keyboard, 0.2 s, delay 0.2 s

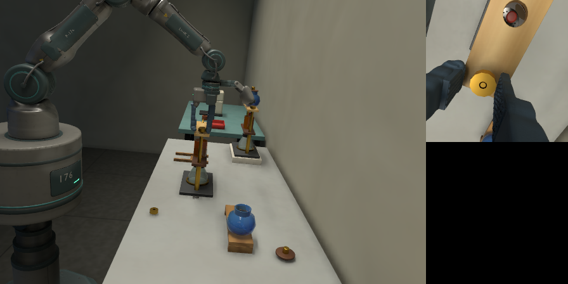R 5 298 1147, 0 100 0, 99 0 15, 38. Base. Camera 557, 3 29 96, 100 -10 0

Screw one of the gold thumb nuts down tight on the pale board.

> a5 f1 w4 q24
